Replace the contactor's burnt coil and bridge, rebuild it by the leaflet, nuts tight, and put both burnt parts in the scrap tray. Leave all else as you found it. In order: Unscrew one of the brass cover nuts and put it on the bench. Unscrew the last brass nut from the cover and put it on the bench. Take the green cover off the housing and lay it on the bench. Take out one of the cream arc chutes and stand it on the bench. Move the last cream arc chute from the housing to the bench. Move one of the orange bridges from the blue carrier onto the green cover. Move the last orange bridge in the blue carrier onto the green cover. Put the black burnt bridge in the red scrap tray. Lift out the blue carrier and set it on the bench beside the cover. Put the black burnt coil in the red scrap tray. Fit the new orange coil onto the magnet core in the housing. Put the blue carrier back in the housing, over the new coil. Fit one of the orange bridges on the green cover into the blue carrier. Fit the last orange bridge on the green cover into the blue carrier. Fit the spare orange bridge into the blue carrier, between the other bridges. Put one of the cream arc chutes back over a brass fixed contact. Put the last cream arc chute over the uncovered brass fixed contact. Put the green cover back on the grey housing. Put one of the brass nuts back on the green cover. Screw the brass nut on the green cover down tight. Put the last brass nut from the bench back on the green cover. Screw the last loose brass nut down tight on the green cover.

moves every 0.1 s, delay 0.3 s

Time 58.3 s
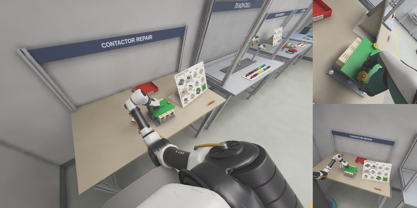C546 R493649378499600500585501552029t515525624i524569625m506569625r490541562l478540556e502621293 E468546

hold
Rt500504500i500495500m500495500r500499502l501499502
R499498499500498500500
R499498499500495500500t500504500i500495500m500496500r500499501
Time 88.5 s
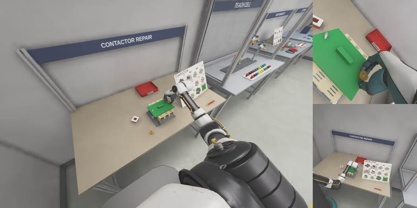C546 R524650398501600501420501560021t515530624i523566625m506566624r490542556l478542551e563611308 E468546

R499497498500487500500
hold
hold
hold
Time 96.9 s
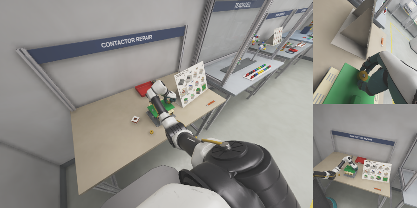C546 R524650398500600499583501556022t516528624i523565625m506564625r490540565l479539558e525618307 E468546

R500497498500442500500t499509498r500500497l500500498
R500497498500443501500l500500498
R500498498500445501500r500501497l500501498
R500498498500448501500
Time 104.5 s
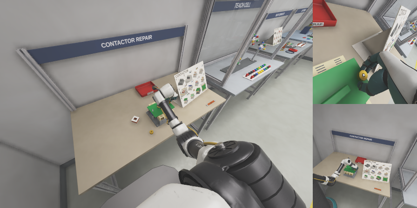C546 R524649398499600500556500583028t514525624i524568625m507569625r490543555l478542550e534623302 E468546

R499497498499522499500r500498506l500499504
R500497497499506499500r500499504l501498504
R500497497r501497504l501499504
Rr500498504l501499504
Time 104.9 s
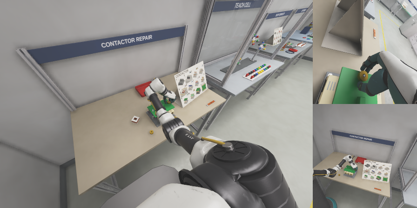C546 R524649398499600501598500521029t515524624i524568625m507569625r490542557l478541552e518611314 E468546

Rt500505500i500496500m500495500r500500504l500500503
R499499499500499500500r500501503l500500502
R499499499500496500500t500505500i500496500m500495500
R500498499500490500500t501503499i499499500m500499499
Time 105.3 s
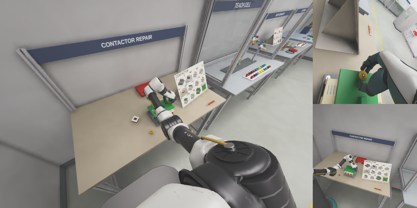C546 R524649398500600500599500516030t515524624i524568625m507569625r490539563l479539558e517610315 E468546

R500498499500482500500t501508498i499497499m500497498r500500498l501501498
R500498499500466500500t501512496i499494498m500495497r500500497
R500498498500452500500m500495498r500500497l501500497
R500498498501444501500t500512497m500494499r500500497l500500497
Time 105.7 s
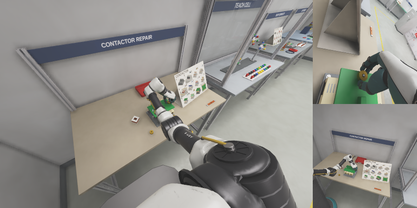C546 R524649398500600500598500522023t515528625i524566626m506565625r490540566l478539560e518611314 E468546

R500498498501442501500i499494499r500500497
R500498498500443500500r500500497l500500498
R500498498500443500500r500500497l500501498
R500498498500442500500
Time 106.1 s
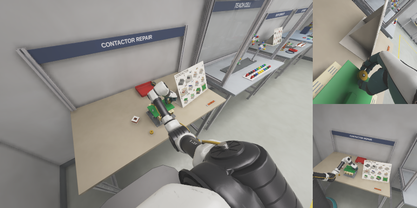C546 R524649398500600500569500572021t515529624i524566625m507565625r490540563l479540556e529621305 E468546

R499498498500443501500i499493498r500501497l500501498
R499498498500446501500
R500498498499448501500t500510497m499494497l500501498
R500498498499451501500r499501499
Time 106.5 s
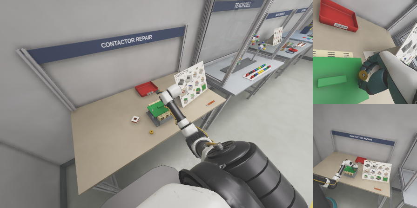C546 R524649398501600500496500600021t515530624i524566626m507565625r490540559l479540554e551622300 E468546

R500498498499452501500
R500498498499452501500
R500498499499453500500r500502499
R500498498500455500500
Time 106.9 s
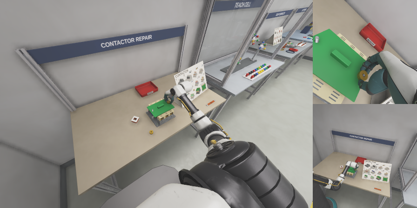C546 R524649398501600500431501572021t514530624i524566625m506565625r490541557l478542552e563613305 E468546

R500497497500470501500
R500497497t501509498i499494499m501496499
Rt501507499i500495499
Rt501508498
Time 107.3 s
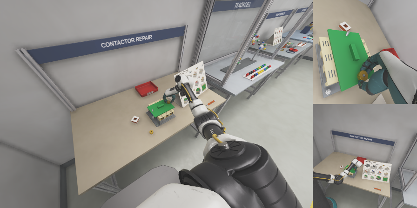C546 R524649398501600500401501516021t514529624i524566625m505565625r490543556l478542551e555604318 E468546

Rt502510497i499494498m500495498
Rt501505499i499497499m500497499
R500498498500502499500t501500500i499500500m500499500
R501498498500512499500t500498500i500502500m500502500
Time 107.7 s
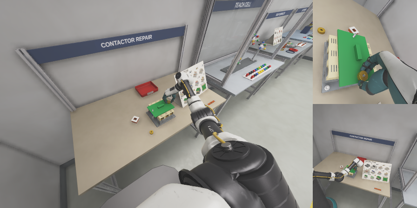C546 R524649398499600500400499505021t514529624i524565625m506565625r490543556l478542551e553602320 E468546

R501498498500530499500t500497500i500504500m500503500
R501498497500543500500i500503500
R500498497500547500500
R498498498501547501500
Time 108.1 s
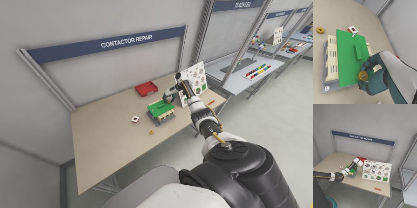C546 R524649398500600500401500510024t514527624i523566625m506566625r490543556l478542551e554603319 E468546

R498498499501549500500
R497499498500551500500
R498499499500553500500
R498499499500556500500
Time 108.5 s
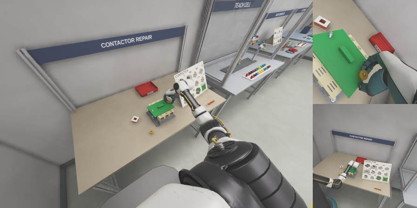C546 R524649398501600500425501566029t514525624i523570625m506569626r490543556l478542551e564612307 E468546

R498498499500559499500r500499501l500500501
R498499499500561499500r500499502
R498499499500560499500t501499500r500498503l501498503
R498499500500560499500r500498507l500499503
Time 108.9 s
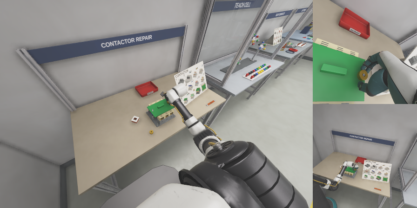C546 R524649398499600500487500599029t514525624i523570625m506569625r490543556l478542551e554621300 E468546

R498498500499559499500l501498505
R499498499499559499500
R499498498499553499500r500500502l501499504
R499497498499534499500r500500502l500500502
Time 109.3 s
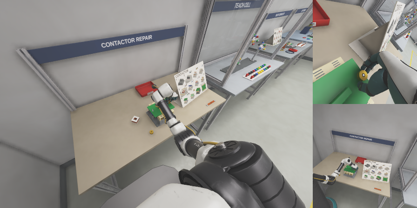C546 R524649398499600501565500576029t514525624i523570625m506569625r490541560l478540554e531622304 E468546

R499497498499513499500r500500502l500500502
hold
hold
Rt501501500i500499500m500499500
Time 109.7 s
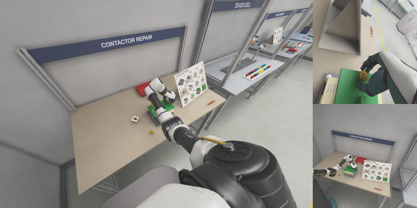C546 R524649398500600501598500518030t514524624i523570625m506569625r490540565l479539559e518610314 E468546

R499498499500499500500t501504500i500495500m500495500
R499498499500497500500m500495500
R500498498500491500500t500504500i500495500
R500499498500483500500t500501500i500498499m500499499
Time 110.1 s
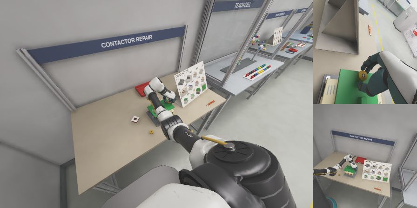C546 R524649398500600500599500516029t515524624i523569625m506568625r490540566l479539560e517610315 E468546

R500499498500467500500t500505499i500496499m500497499r500500499l500500499
R500498498500453500500t501510497i499495498m500495498r500500497l501500497
R500498498500444500500t501511497i499494498
R500498498501442500500t500512497i499493498m500494498r500500497l501501497
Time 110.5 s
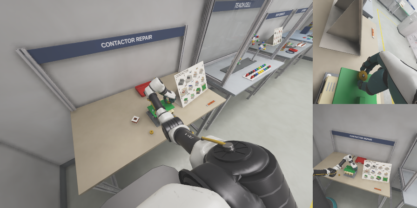C546 R524649398500600500596500528023t515527624i524566626m506565625r490540566l479539560e519613313 E468546

R500498498501442501500r500500497l501500497
R500498498500443501500l500500498
R500498498500443500500r500500497l500500498
R499498498500443500500
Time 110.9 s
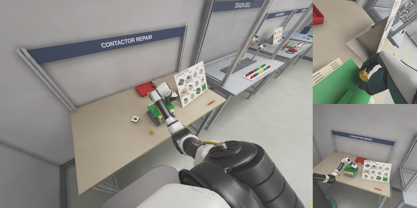C546 R524649398501600500555500584020t516529624i524565625m506564625r490540563l479539557e533623303 E468546

R499498498500445501500t499510497i499492498r500501497l500501498
R500498498499448501500
R500498498499451501500
R500498498499452501500t501510497m500493497r500501498l500501498
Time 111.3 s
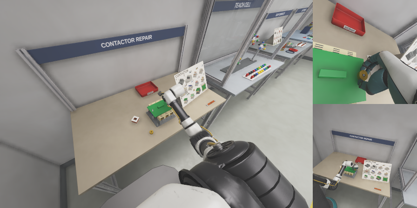C546 R524649398501600500479500598020t516530624i524566625m506564625r490540559l479540554e555621300 E468546

R500498498499452501500
R501498498499452501500
R501497498499454501500m500493498r499501499l500501500
R500497498499468501500
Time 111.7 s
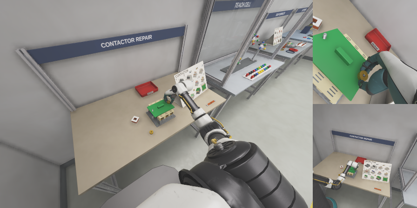C546 R524649398501600500421501561020t514530624i524565625m506565625r490541557l479541552e563611308 E468546

R500497497
hold
hold
hold
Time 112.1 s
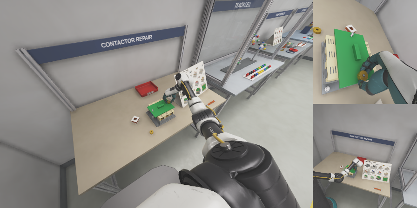C546 R524649398500600500400500508020t515529624i524565625m506564625r490542556l478542551e554603320 E468546

Rt501506499i499497500m500496499
R500497497500505499500t500501500i500499500m500499500
R501498497500521499500t500498500i500502500m500502500
R501498497500537499500t500497500i500503500m500503500
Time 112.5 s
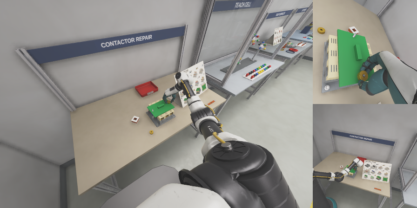C546 R524649398500600500400500505020t514529624i524565625m506564625r490542556l478542551e553602320 E468546

R501498497500546500500
R499498498500549501500t500499500
R499498499500549501500i500500499m500499499
R498498499501550500500m500498499
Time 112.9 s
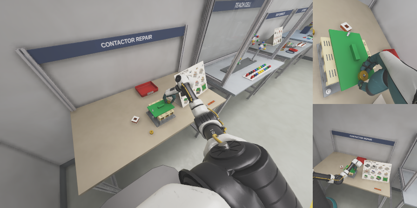C546 R525649397501600500404501529025t514527624i524567626m506568626r490542556l478542551e559606314 E469546

R498498499501552500500m500498499
R498499499501554500500m500498499
R498499499500557500500
R498499499500559499500
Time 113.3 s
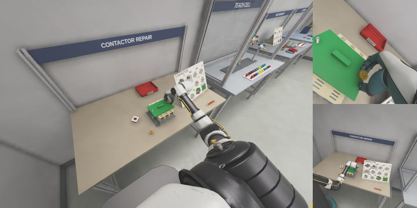C546 R524649398500600499444501583028t514526624i524569625m507569626r490542556l478542551e563615304 E468546

R498498499500560499500
R498498499500561499500
R498498499499560499500m500501501
R498499500499559499500t501499500m500502500r500500503l501498503
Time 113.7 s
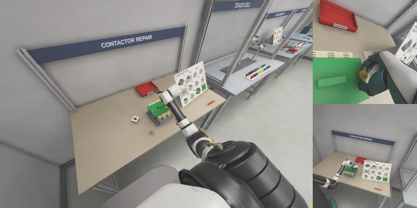C546 R524649398499600500518500598027t514526624i524569625m507567625r490542556l478542551e545623300 E468546

R499498500499559499500m500502500r500499503l500499503
R499497499499544499500i500501501r500498507l500499504
R499497498499522499500r500499504l500499502
R500498497500506499500r500500504l501498504
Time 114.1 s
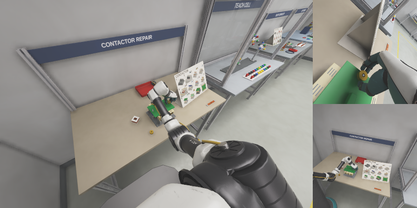C546 R524649398499600500585501553027t514526624i524568625m507568625r490542556l478542552e524618308 E468546

Rr500500502l501499504
Rr500500502l501499503
Rt500503500i499494499m500496500r500499503
R499498499500499500500l500500501
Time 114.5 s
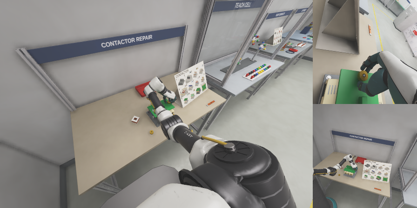C546 R524649398500600500599500516029t515525624i524569626m507569625r490541563l478540556e517610315 E468546

R499498499500496500500t500503500i500495500m500495500r500500501
R500498499500490500500t500503500i500501500
R500498498500481500500i500498499m500499499
R500498498500466500500t501507498i499496498m500498498r500500498l501501498
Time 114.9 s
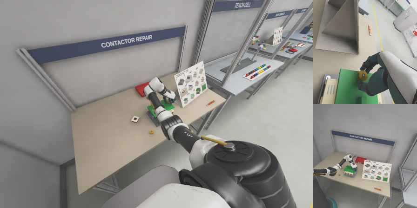C546 R524649398500600500599500516024t515527624i524566625m507566625r490540566l479539559e517610315 E468546

R500498498500452500500i499495499m500497499r500500497
R500498498500445500500r500500497l501501497
R500498498500442500500t499507498i499495499r500500497
R500498498500443500500t499508498i499494499m500496499r500500497l500500498
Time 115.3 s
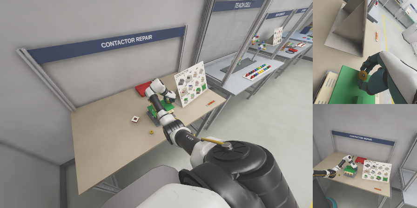C546 R524649398500600500591500542022t515529624i524566625m506565625r490540566l478539559e522616310 E468546

R500498498500442501500t499509498i499493498r500500497l500500498
R500498498500443501500r500500497l500500498
R500498498500443501500m500496498r500501497l500501498
R500498498500446501500l500501498
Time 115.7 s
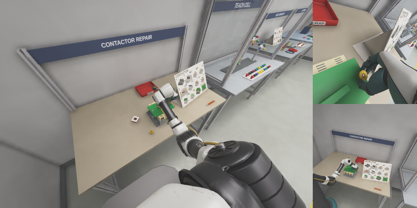C546 R524649398501600500535500593021t516529623i523566625m506565625r490540562l479540556e539623301 E468546

R500498498500449501500r500501498l500501498
R500498498499450501500
R500498498499451501500
R500498499499452501500r500501499l500501499
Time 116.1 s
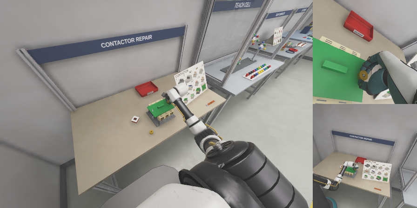C546 R524649398501600500460500592021t515530624i523566625m506565625r490541558l478541553e559618302 E468546

R501498499499453500500
R500498498499456500500
R500497498500470501500
R500497497500487501500
